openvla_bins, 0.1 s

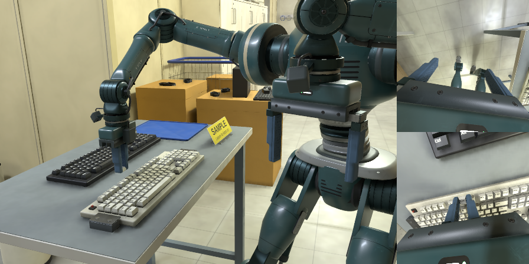R -212 96 986, 3 96 27, 37 -26 89, 17. L 164 44 525, 3 96 28, -71 -17 68, 110. Base. Camera 419, -3 -96 -28

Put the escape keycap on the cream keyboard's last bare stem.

128 128 128 128 128 128 32 128 128 128 128 128 128 255 147 138 128
